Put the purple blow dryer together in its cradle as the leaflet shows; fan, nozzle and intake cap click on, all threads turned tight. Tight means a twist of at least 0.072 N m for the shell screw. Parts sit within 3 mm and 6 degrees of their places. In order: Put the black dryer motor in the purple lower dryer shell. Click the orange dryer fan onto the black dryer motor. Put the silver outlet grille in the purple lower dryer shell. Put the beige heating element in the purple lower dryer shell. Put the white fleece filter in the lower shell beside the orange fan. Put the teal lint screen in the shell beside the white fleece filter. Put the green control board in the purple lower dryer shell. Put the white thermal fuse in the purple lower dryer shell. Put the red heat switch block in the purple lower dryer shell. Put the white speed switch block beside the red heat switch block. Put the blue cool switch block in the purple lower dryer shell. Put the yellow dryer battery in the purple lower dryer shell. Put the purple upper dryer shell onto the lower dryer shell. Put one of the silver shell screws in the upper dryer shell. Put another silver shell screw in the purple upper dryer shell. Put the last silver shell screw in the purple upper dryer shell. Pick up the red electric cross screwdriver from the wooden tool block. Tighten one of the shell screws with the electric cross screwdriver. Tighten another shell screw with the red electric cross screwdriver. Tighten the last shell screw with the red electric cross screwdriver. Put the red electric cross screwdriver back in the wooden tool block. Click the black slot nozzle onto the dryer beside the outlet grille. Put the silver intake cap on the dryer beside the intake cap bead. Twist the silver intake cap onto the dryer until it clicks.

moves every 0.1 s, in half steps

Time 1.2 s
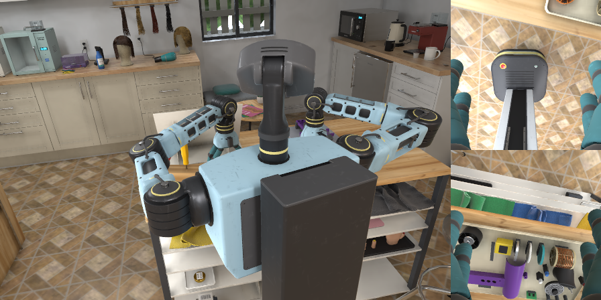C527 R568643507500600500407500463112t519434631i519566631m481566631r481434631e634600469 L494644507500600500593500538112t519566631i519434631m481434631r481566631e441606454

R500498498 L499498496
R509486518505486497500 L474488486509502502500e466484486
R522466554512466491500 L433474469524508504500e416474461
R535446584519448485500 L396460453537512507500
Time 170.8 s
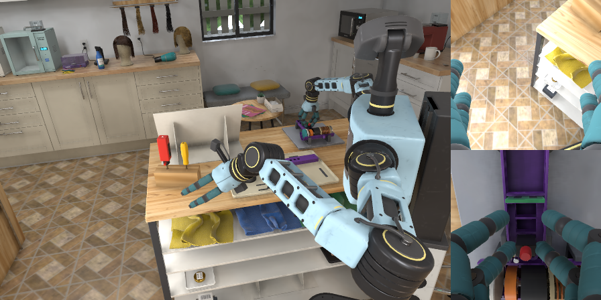C527 R600675662495599514598503517029t519477631i519522631m481517633r481483633e637604587 L482616433437561548561500579112t519566631i519434631m481434631r481566631e559598344

R500502498
R502506498
R502508498
R502508498
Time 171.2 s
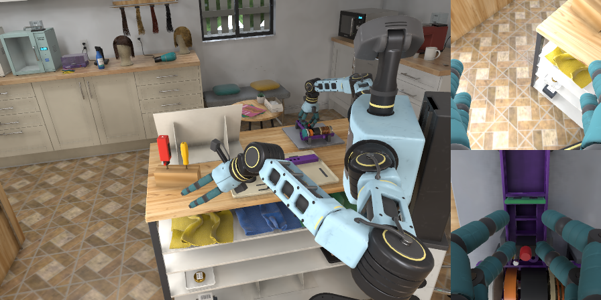C527 R600676662495599514598503517029t519477631i519522631m481517633r481483633e636604587 L482616433437561548561500579112t519566631i519434631m481434631r481566631e559598344

hold
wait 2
Rm500506500r500494500
Rm500510500r500490500
Rm500511500r500489500
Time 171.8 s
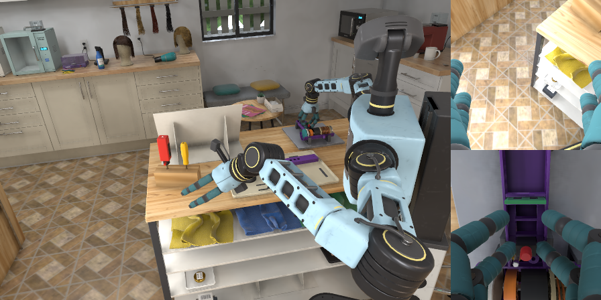C527 R600676662495599514598503517029t519477631i519522631m481518633r481482633e636604587 L482616433437561548561500579112t519566631i519434631m481434631r481566631e559598344

Rm500512500r500487500
Rm500514501r500497500
Rm500514502r500504500
Rm500509502r500507500
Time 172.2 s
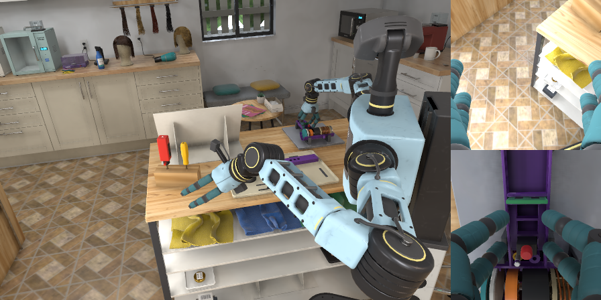C527 R600677661495599514598503517029t519477631i519522631m481529633r481473633e636604587 L482616433437561548561500579112t519566631i519434631m481434631r481566631e559598344

Rm500498501
Rm500492499r500502499
Rm500492498r500500498
hold
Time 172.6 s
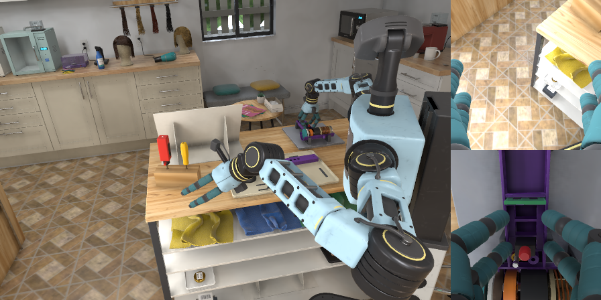C527 R600677662495599514598503517029t519477631i519522631m481526633r481478632e636604587 L482616433437561548561500579112t519566631i519434631m481434631r481566631e559598344

Rm500497498
hold
hold
R502474498t500505500i500496500m500495500r500505500
R495454495m500495500
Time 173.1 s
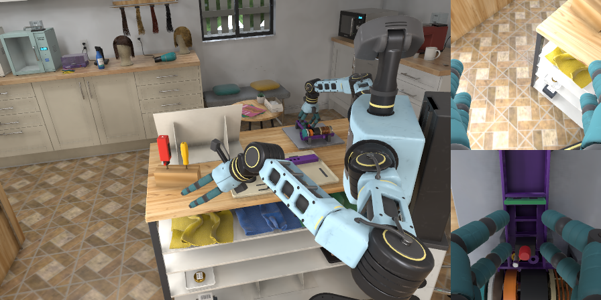C527 R600676662495599514598503517027t519478631i519522631m481522631r481478631e636604587 L482616433437561548561500579112t519566631i519434631m481434631r481566631e559598344

R465444478498504498500t500502500i500498500m500498500r500502500
R428452459498510496500t500506498i500490497m500490497r500510497
R391468439495516495500t500501500i500499500m500499500r500501500
R372484428495518495500t500505498i500493498m500492497r500508497
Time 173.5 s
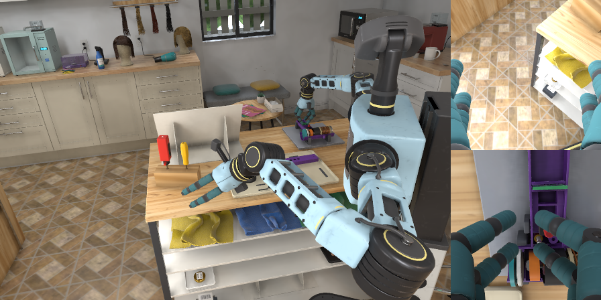C527 R591669657497599513599502513015t519484630i519515630m481515630r481485630e636603587 L482616433437561548561500579112t519566631i519434631m481434631r481566631e559598344

R364492416495520495500t500498501i500502501m500503501r500497501
R365498406497520492500i500502501
R370498398499520492500
R375498391501522492500e435488508 Le500500502
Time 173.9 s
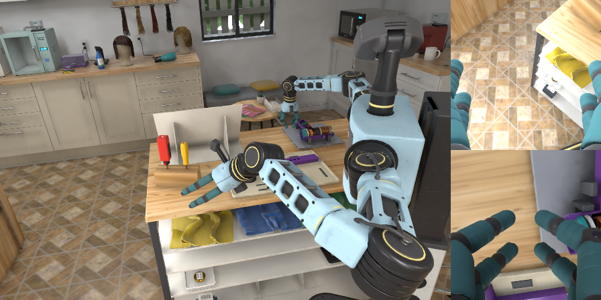C527 R569668643502599512600498502018t519483631i519516630m481517631r481483631e627602589 L482616433437561548561500579112t519566631i519434631m481434631r481566631e559598344

R384500382503522492500e434488506
R391500375505524493500e436486502
R401500369509524493500e434486500
R408500363511524493500
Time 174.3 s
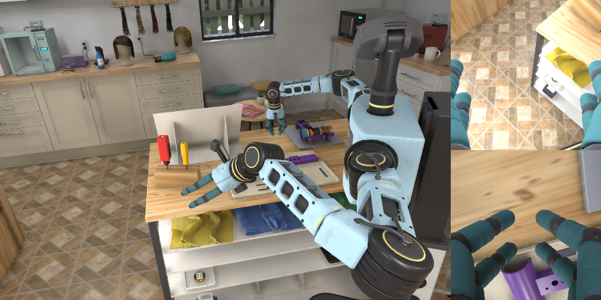C527 R551668624508599514599493489018t519482631i519517631m481517631r481483631e617600590 L482616433437561548561500579112t519566631i519434631m481434631r481566631e559598344

R419500357513526494500
R429502350516526496500
R442502346520526499500
R452504341522526501500
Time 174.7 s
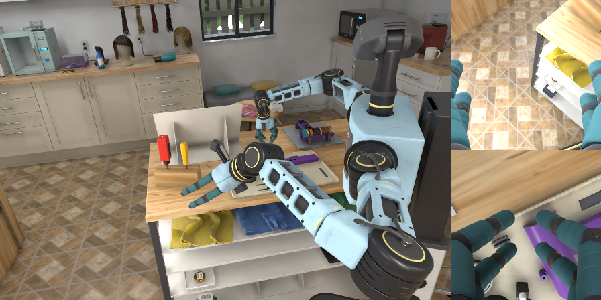C527 R538669601514597522596492474018t519482631i519517631m481517631r481483631e606599589 L482616433437561548561500579112t519566631i519434631m481434631r481566631e559598344

R464504341525526503500e419492480
R475510348523526505500e418492476
R485528385519518506500
R495544430511512505500
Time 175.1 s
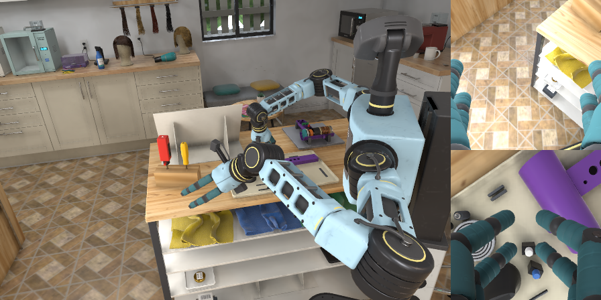C527 R533670577515593533592498461018t519482631i519517631m481517631r481483631e593598586 L482616432437561548561500579112t519566631i519434631m481434631r481566631e559598344

R500540470
R503526490
R502510498
hold
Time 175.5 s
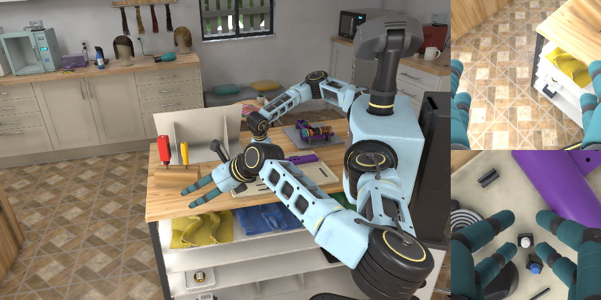C527 R533675573515593534591500459018t519482631i519517631m481517631r481483631e590600585 L482616433437561549561500579112t519566631i519434631m481434631r481566631e559598344

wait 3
R502500502
hold
R502500502
hold
hold
R502510500500494500500
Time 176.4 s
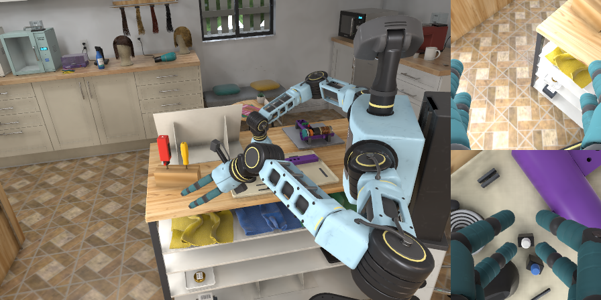C527 R533676573515593534591500459018t519482631i519517631m481517631r481483631e590600585 L482616432437561549561500579112t519566631i519434631m481434631r481566631e559598344

R502520500500488500500
R502530500500486500500
R502534500
R502530500
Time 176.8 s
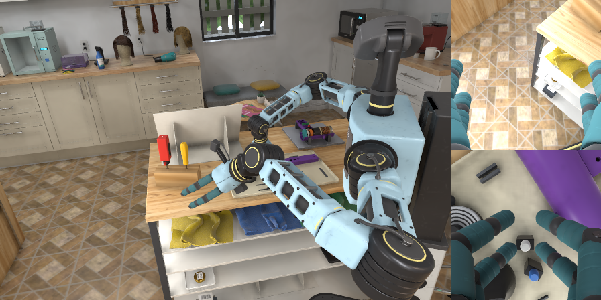C527 R533680573514593535593500464018t519482631i519517631m481517631r481483631e590601585 L482616432437561549561500579112t519566631i519434631m481434631r481566631e559598344

R500522500
R502512500
hold
hold
